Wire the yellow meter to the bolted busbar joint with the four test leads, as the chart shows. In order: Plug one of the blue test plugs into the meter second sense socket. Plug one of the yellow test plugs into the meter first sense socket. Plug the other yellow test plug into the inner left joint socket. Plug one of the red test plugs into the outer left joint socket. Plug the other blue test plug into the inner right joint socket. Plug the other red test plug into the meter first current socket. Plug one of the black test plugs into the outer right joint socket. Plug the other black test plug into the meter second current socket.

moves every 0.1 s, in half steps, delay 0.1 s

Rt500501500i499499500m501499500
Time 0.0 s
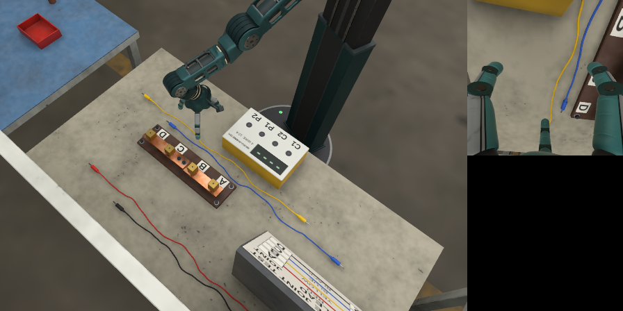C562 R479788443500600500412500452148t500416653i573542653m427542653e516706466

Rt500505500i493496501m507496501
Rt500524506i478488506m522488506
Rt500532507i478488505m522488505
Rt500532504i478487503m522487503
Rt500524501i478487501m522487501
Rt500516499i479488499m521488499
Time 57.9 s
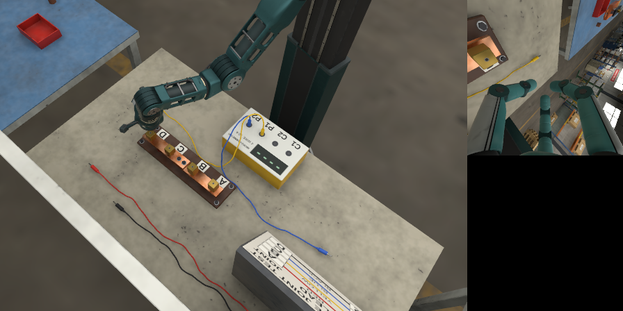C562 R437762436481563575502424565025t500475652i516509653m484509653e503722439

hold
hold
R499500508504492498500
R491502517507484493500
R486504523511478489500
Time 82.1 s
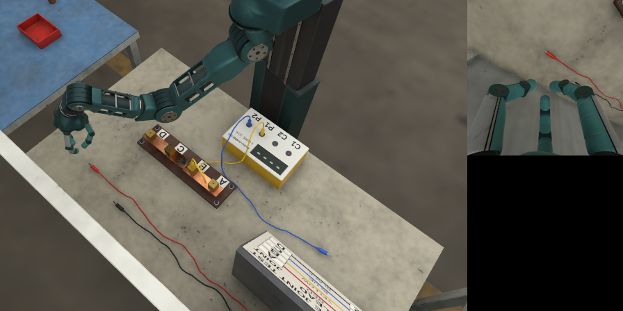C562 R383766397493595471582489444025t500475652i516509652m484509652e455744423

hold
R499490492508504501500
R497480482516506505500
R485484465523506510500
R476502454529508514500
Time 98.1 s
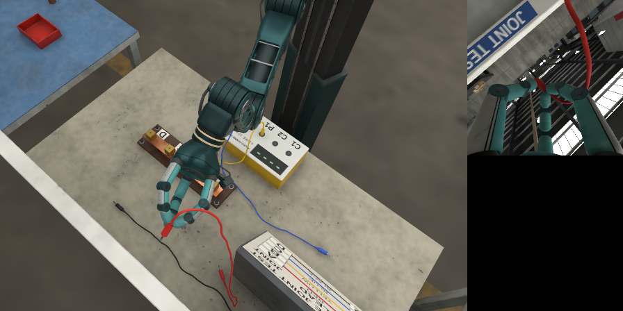C562 R478659310463508408529406481014t500475652i510506651m492505649e519694392

R504498502 B429504447
B429504446
B430503449
B434503453
B439503454
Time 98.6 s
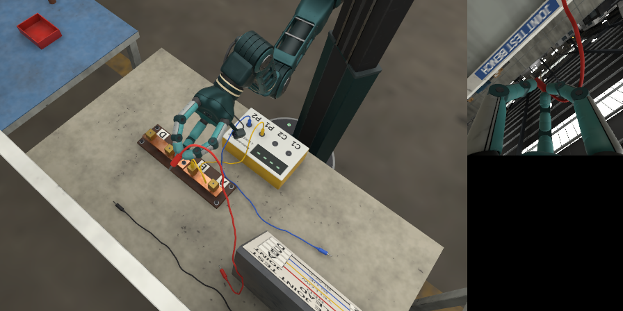C562 R483659343446507416525406476014t500475652i510506651m492505649e537694416

B445502459
B453502466
B462501472
R494504497 B471501478
B481501487
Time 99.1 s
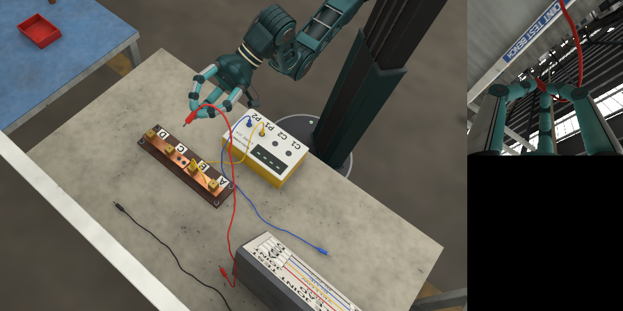C562 R488659363436507423522406473014t500475652i510506651m492505649e551694429

R496504496
hold
hold
hold
hold
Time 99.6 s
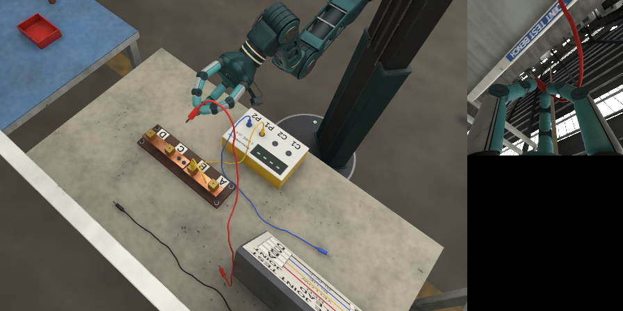C562 R488660364436508424521406473014t500475652i510506651m492505649e552694430

R506496502
hold
hold
hold
hold
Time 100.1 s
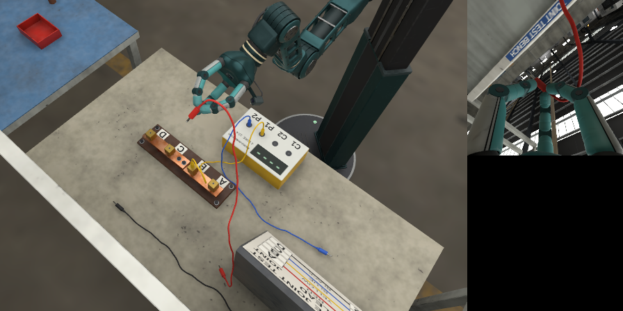C562 R489659364435508424521406473014t500475652i510506651m492505649e552694430

hold
hold
R500522502500502496500
R498546504497504490500
R498572504495508486500
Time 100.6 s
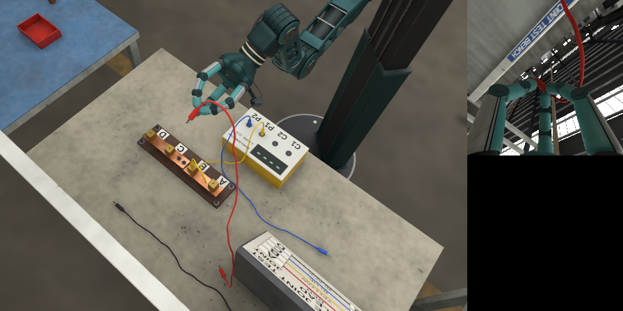C562 R489664365435509425518405473014t500475652i510506651m492505649e552697431

R498582504493510485500
R498596500493510483500
R498602498492510481500
R496604496498510480500
R494604495504506480500
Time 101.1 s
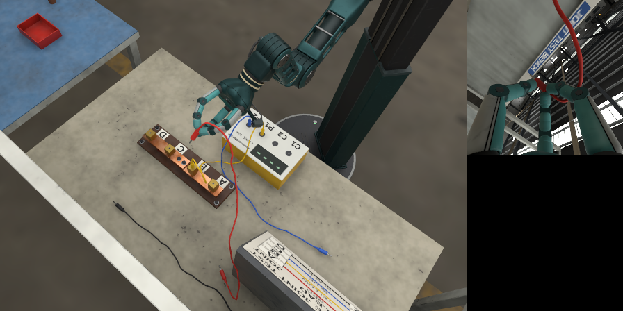C562 R488688365430516430500403477014t500475652i510506651m492505649e556712434

R494602495510504477500
R494604497514502475500
R498602500516500473500
R500604506518500472500
R503604512520500472500
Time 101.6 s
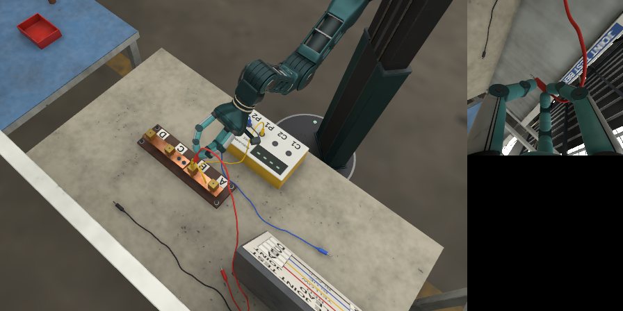C562 R487716365435539435479408466014t500475652i510506651m492505649e556715437

R507602515520498472500
R512598519522498470500
R514596523522498470500
R516588525520498472500
R520582526518496474500
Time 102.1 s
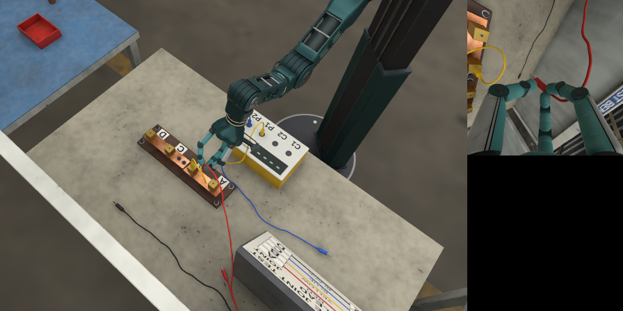C562 R490742370449565444458424450014t500475652i510506651m492505649e554715438

R518572525514496479500
R514564519511498483500
R509564511507500489500
R504566504
R502562500
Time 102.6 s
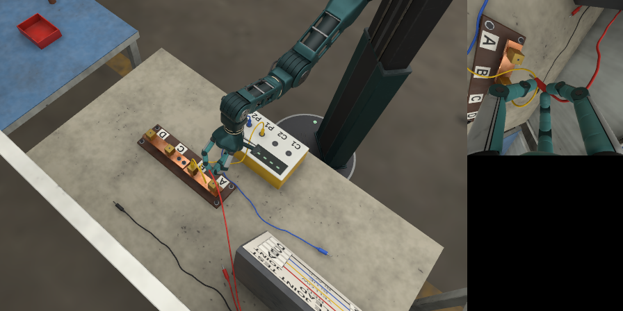C562 R493761374459576449450435443014t500475652i510506651m492505649e554717440

R500548500
R500528502
R500510502
hold
hold
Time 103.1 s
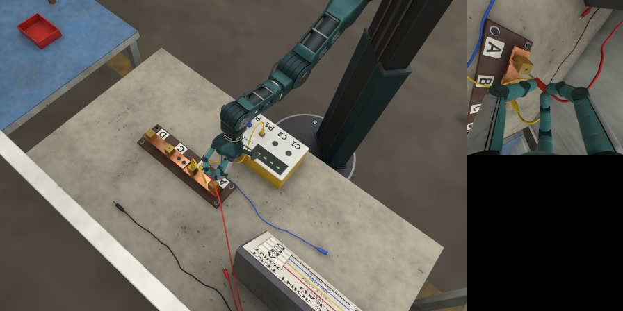C562 R493768374458576449450435443014t500475652i510506651m492505649e554719441

hold
R500474500
R500450500498498500500
R500436502495490506500
R500440506491482515500
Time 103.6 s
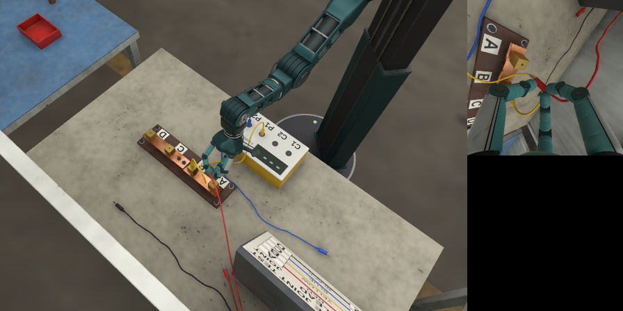C562 R493759374459574447453433443014t500475652i510506651m492505649e554719441

R501442508490478519500
R501442508488476519500
R500440506488476519500
R500444506489478517500
R500464504493486511500
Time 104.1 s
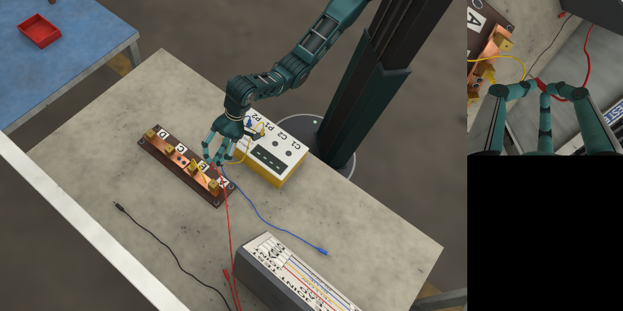C562 R494744375460561432477421443014t500475652i510506651m492504649e555725445

hold
hold
R500500498500500500500
hold
hold
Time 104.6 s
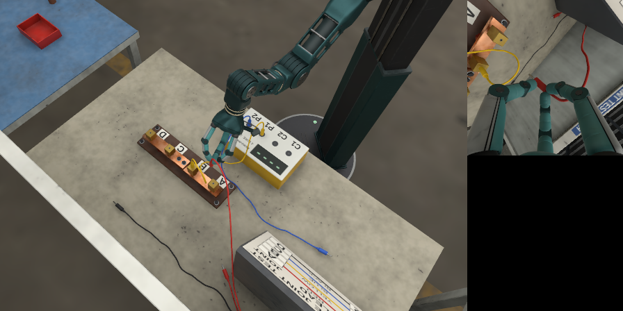C562 R494742375461560430479420444014t500475652i510506651m492504649e555725446

hold
B500500500
B504500497
B514500492
B526500482
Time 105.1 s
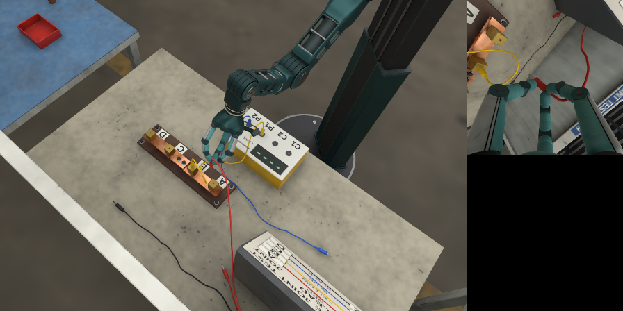C562 R493741374461559430480420444014t500475652i510506651m492504649e553725445

B538499468
R486506503 B548497457
R486504505 B556496453
B563495452
B568495452
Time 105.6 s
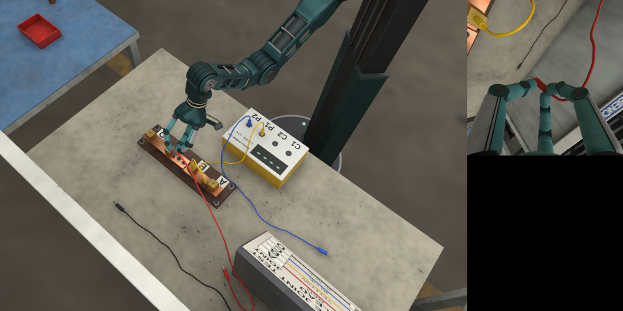C562 R455742387454560434474420446014t500475652i510506651m492504649e523725450

B570495452
B569494454
B567495457
B563495463
B556496469
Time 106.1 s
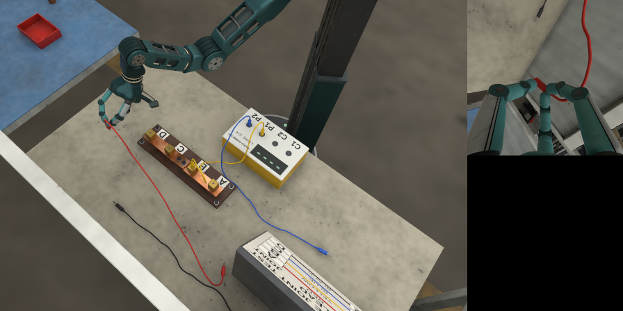C562 R404742412444560442466420451014t500475652i510506651m492504649e482725464

B546496474
B536497483
R510496495 B525497490
B512497498
hold
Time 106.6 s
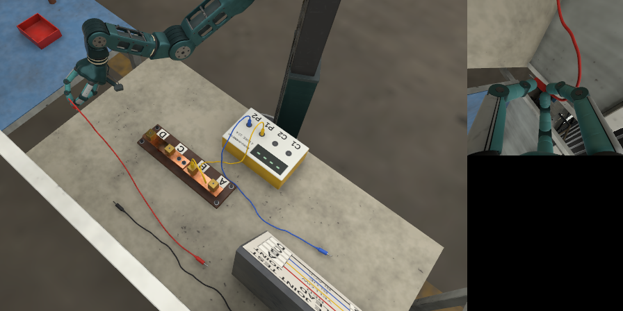C562 R382742425441560446462420453014t500475652i510506651m492504649e463725472

hold
hold
R498500502
hold
hold
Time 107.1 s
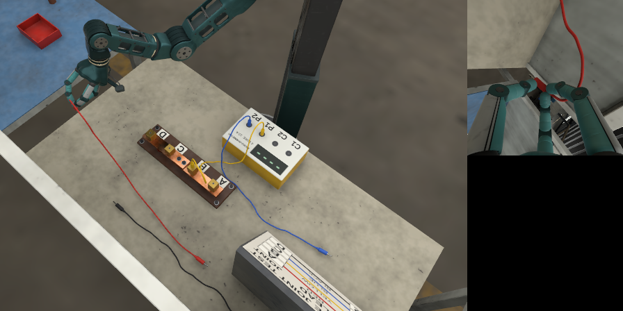C562 R383742424440560446463420453014t500475652i510506651m492504649e464725471

hold
hold
hold
hold
B500500500
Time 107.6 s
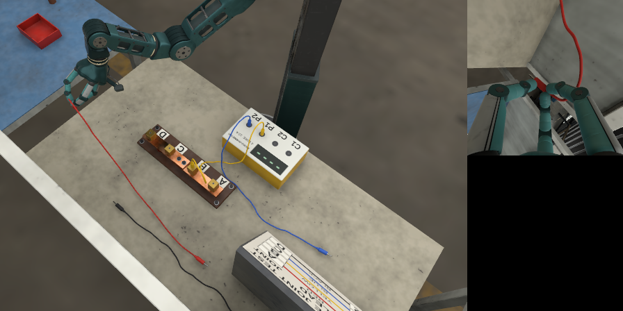C562 R383742425440559446463420453014t500475652i510506651m492504649e463725472

hold
hold
hold
B496500502
B488500506
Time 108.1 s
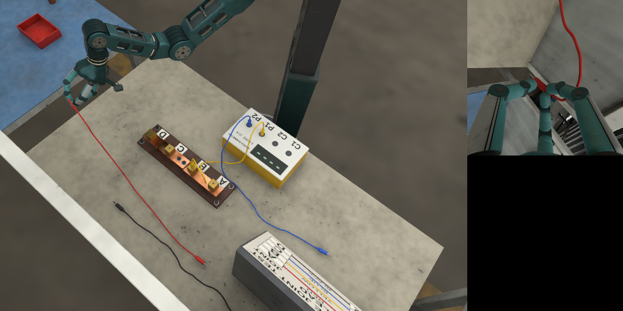C562 R383742424441560446463420453014t500475652i510506651m492504649e464725471

B476500512
B464500514
B454500517
B445500523
R506496500 B438500529
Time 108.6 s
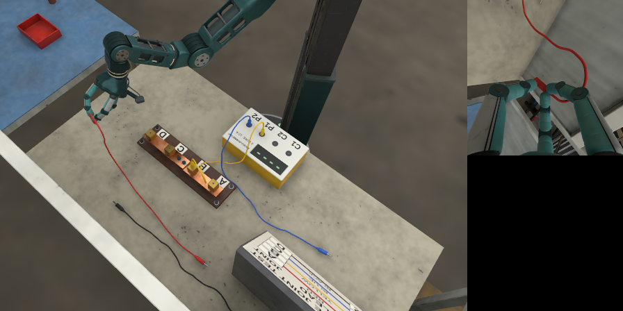C562 R409742408445560441467420450014t500475652i510506651m492504649e485725462

B434499534
B432499537
B432499538
B434499536
B438499536
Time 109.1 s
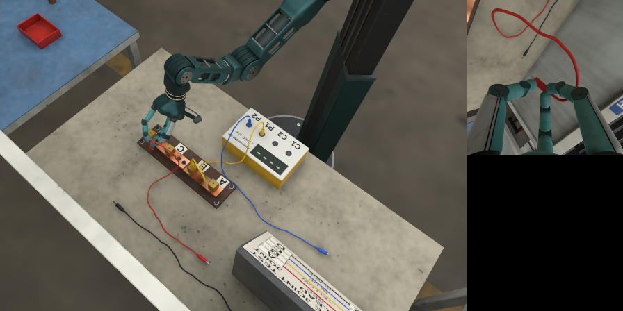C562 R458742386454560434474420446014t500475652i510506651m492504649e525725450

B444500533
B452500529
B462500524
B473501518
B486501510
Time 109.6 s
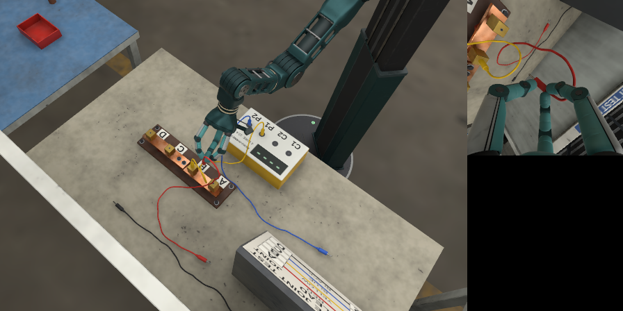C562 R492741376460559430479420444014t500475652i510506651m492504649e553725446

R490504503
hold
hold
hold
hold
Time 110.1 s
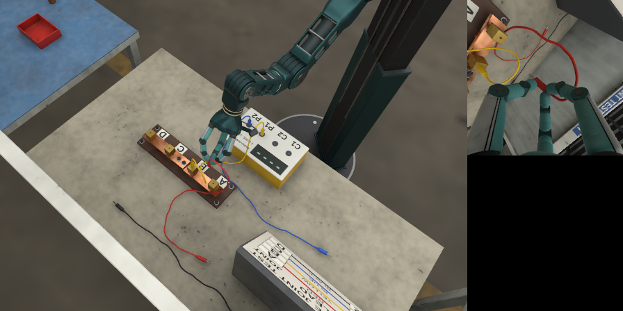C562 R492742375461560430479420444014t500475652i510506651m492504649e554725445

hold
hold
hold
R498520498505510492500 B500500500
R502540496509518485500
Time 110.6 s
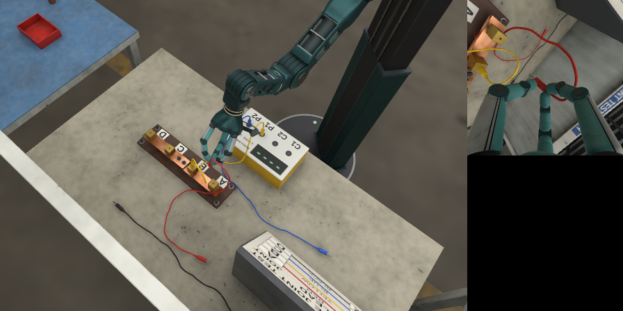C562 R493743375460561432476421443014t500475652i510506651m492504649e554725445

R503548494513524483500
R503548494512524481500
R502546494512524481500
R500550496511522483500
R500554498507514489500
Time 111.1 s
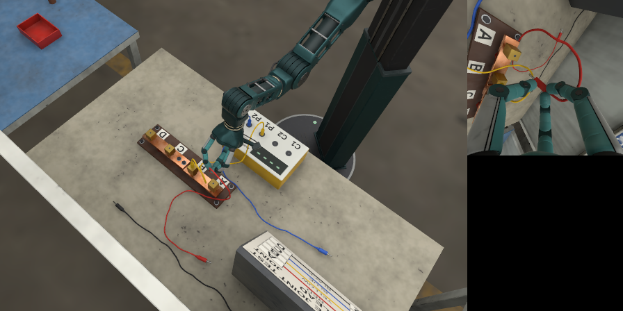C562 R493757374458574448453433443014t500475652i510506651m492504649e553718440

R500556500
R502550502
R502538502
R500520500
hold
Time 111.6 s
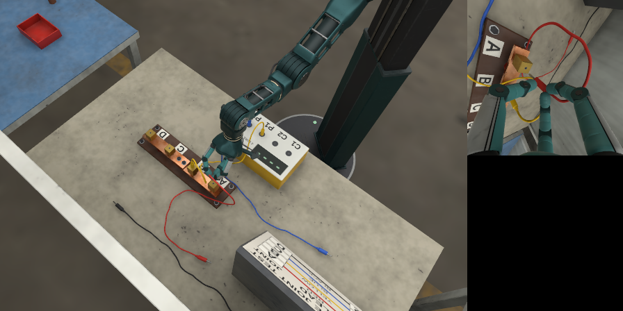C562 R493768374458576450450435443014t500475652i510506651m492504649e554719440

hold
hold
hold
R502510500
R504518498500500502500
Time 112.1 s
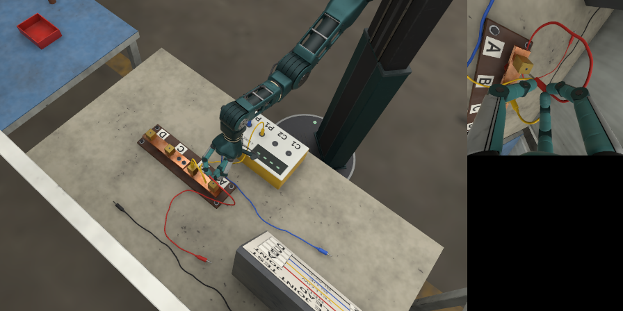C562 R493768374458576449450434443014t500475652i510506651m492504649e554719440

R504522498
R502516498
R498510500
R496506500
R494502498
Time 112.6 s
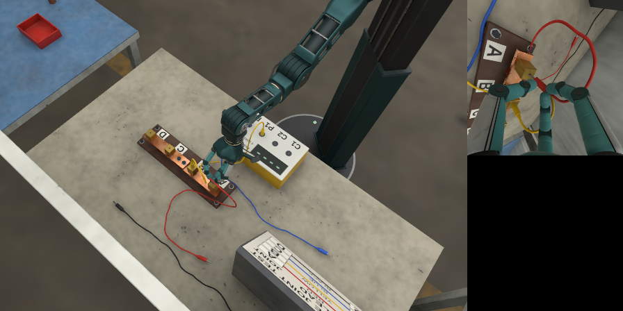C562 R493772374458575450451434443014t500475652i510506651m492504649e555720440

R496504498
R500504500
R502504504
R506502505
R507500507
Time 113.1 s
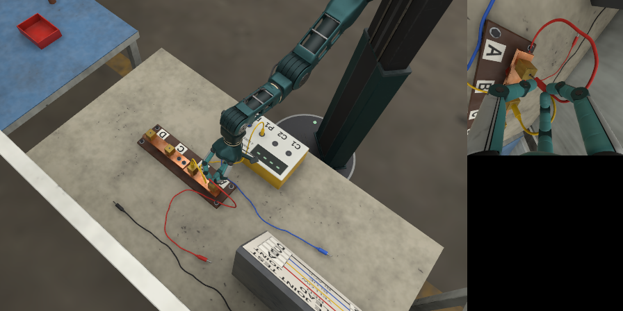C562 R493773374458575450451434443014t500475652i510506651m492504649e555720441

R509502509
R507500509
R507502507
R506504505
hold
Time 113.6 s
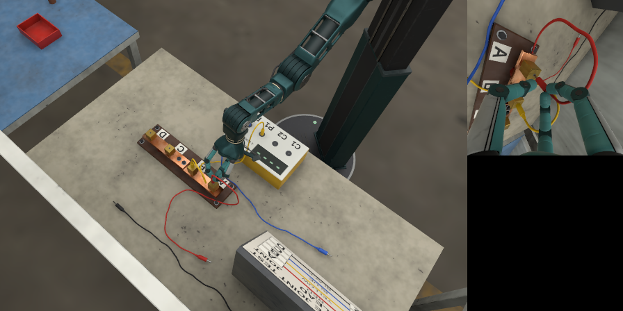C562 R495773376458575449451434443014t500475652i510506651m492504649e556724442

hold
hold
hold
hold
hold
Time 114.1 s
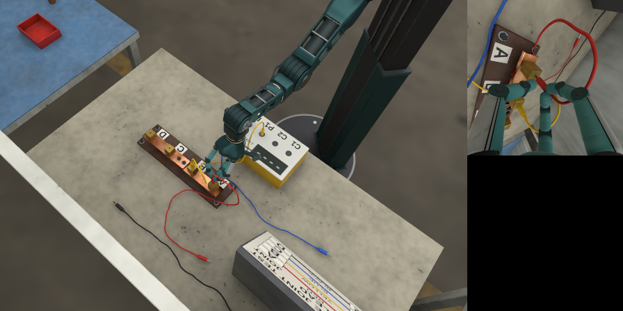C562 R495773376458575449451434443014t500475652i509505651m492505649e556724443

hold
hold
hold
hold
hold
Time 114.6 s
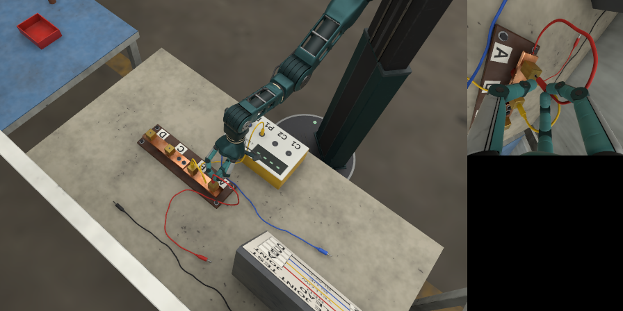C562 R495773376458575449451434443014t500475652i509505651m492505649e556724443

hold
hold
R500508500
R500516500
R502522500
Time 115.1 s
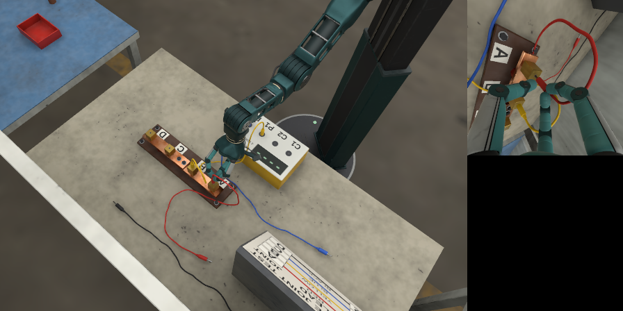C562 R495774376457575449451434443014t500475652i509505651m492505649e556725443

R502526500
R500524500
R502528500
R502528500
R502526502
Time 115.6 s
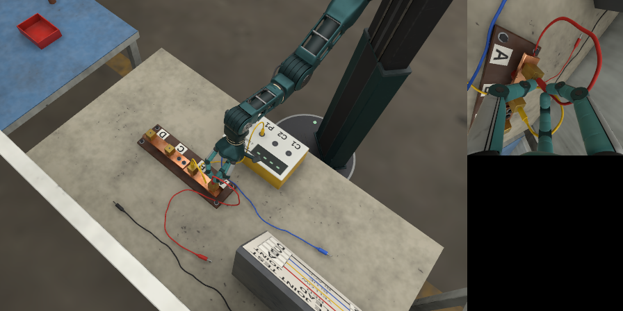C562 R495777376457574449451433444014t500475652i509505651m491505649e557725443

hold
hold
hold
hold
hold
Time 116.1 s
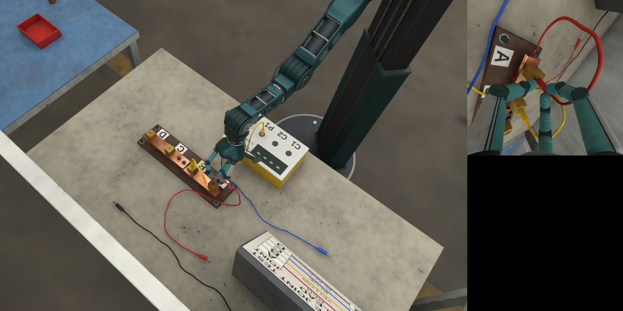C562 R495777376457574449452433444014t500475652i509505651m491505649e557725443

hold
hold
hold
hold
hold
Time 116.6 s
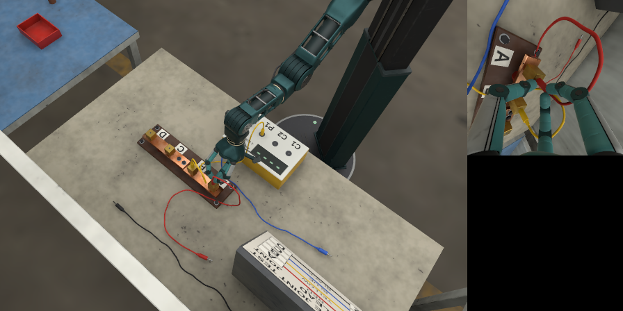C562 R495777376457574449452433444014t500475652i509505651m491505649e557725443

hold
hold
R500516500
R500506500
R500498500
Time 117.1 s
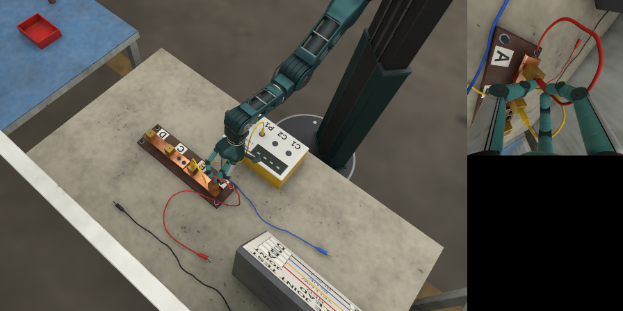C562 R495777376457574449451433444014t500475652i509505651m491505649e557725443

R500494500
R500492500
hold
hold
hold
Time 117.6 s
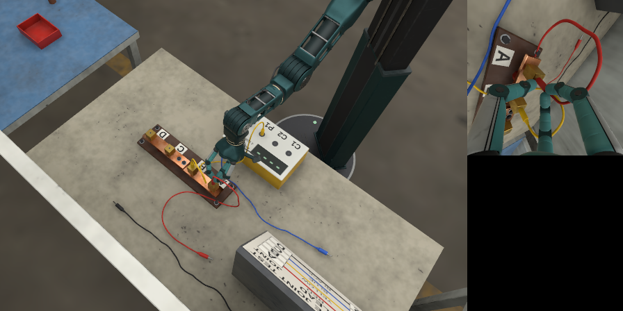C562 R495776376458576450451435443013t500475652i508505650m492505649e557725443

hold
hold
hold
hold
hold
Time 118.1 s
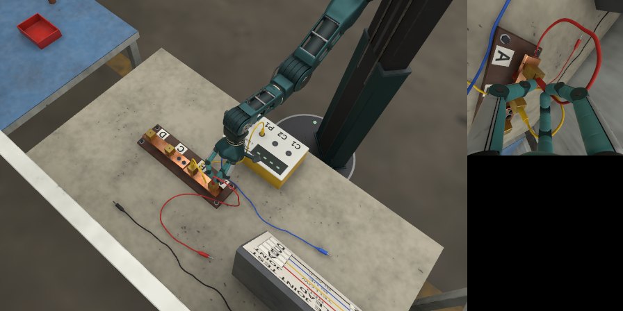C562 R495776376458576450451434443013t500475652i508505650m492505649e557725443

hold
hold
hold
hold
Ri509505499m491505499
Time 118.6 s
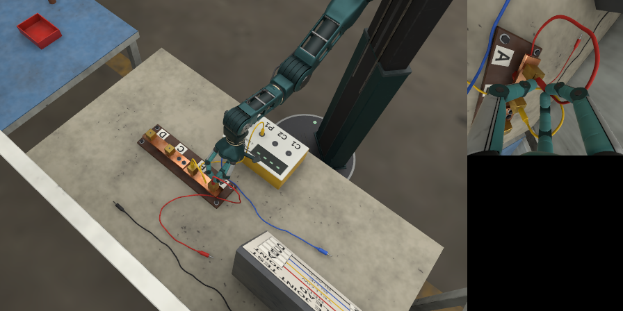C562 R495776376458576450451434443013t500475652i508505650m492505649e557725442

R500496502
Ri509505499m491505499
Ri507504501m493504501
Ri502501502m498501503
Ri499499503m502499503
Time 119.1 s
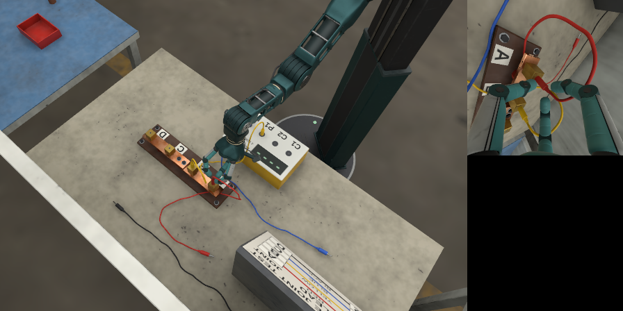C562 R495776376458575449451434443029t500475652i518511650m482510649e557725443

Rm503498503
Rm502499502
hold
hold
hold
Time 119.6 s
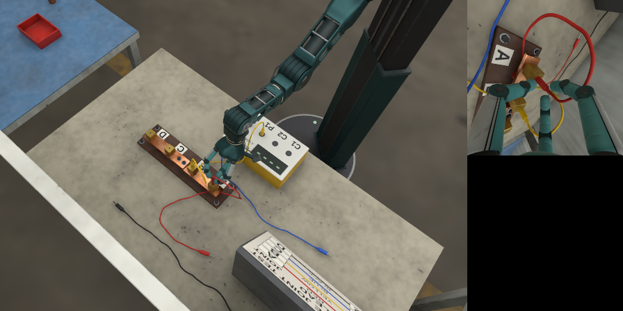C562 R495776376458575449451434443025t500475652i516509652m484509652e557725443

hold
R507484507
R513466515500500502500
R520444524495500506500
R526432526487500511500
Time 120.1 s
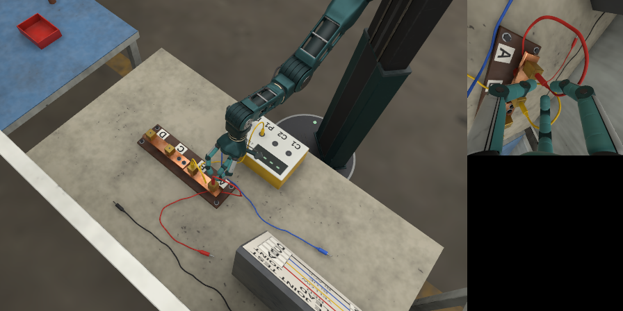C562 R497769379456574449452433444025t500475652i516509652m484509652e559729445

R523436510483500511500
R517448485481502508500
R515460457474502504500
R515466443468504503500
R521468436464504501500
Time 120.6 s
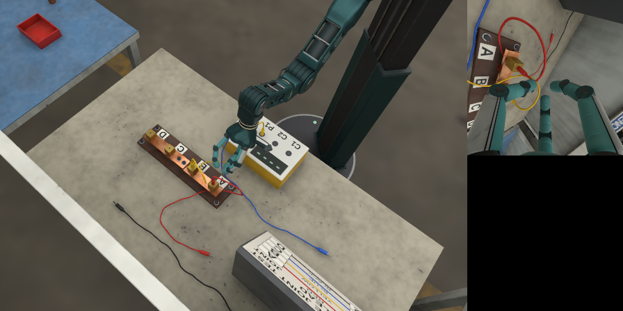C562 R502756373451559436456420460025t500475652i516509652m484509652e563735447

R525468438462504499500
R527470442460504497500
R528470446459506495500
R528472450461506491500
R526472454461508489500
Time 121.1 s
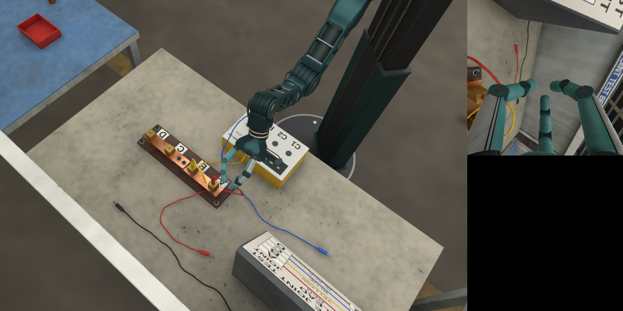C562 R509747358449536422451413492025t500475652i516509652m484509652e568738448

R525476460463508487500
R527478466465508485500
R526478470464508481500
R524480476466508479500
R520482480468508477500
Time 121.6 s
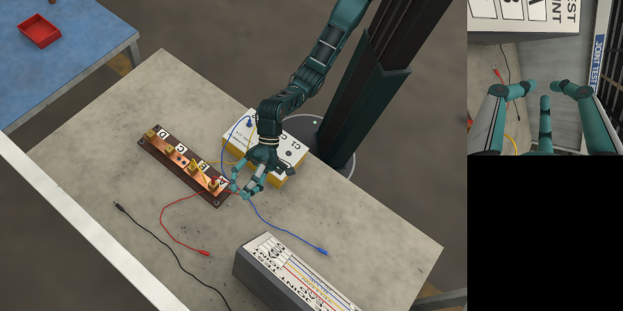C562 R516741349446519418439424522025t500475652i516509652m484509652e572742449

R519484482468508477500
R515490487472508474500
R513496493474508472500
R510498497475508470500
R508504499479506468500
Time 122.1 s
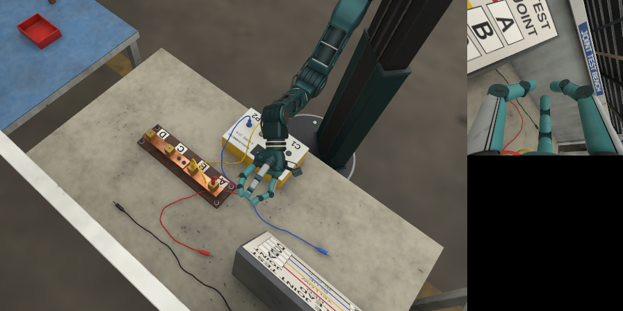C562 R519738346443512418426449544025t500475652i516509652m484509652e575744451

R504510506485504463500
R501518512489502463500
R498526522499498464500
R495534533509490465500
R492532547520484470500
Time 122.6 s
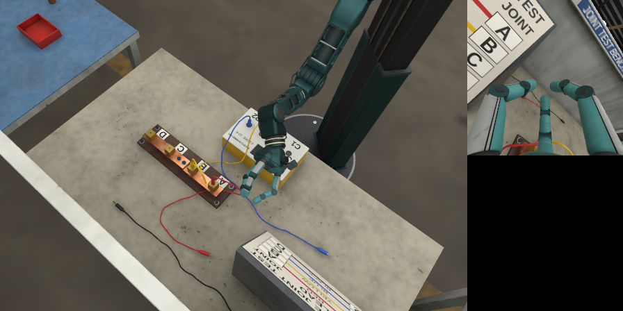C562 R520744350450526418414477545025t500475652i516509652m484509652e573745454

R493528559524482476500
R498516568524484478500
R502506572520488474500
R507492556512496473500
R513484535502502476500
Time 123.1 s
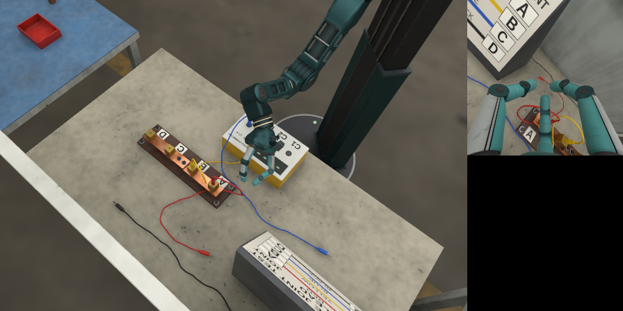C562 R520748366468549419406492533025t500475652i516509652m484509652e567745459

R513482515496506480500
R511486507495506484500
R506492502495504490500
hold
hold
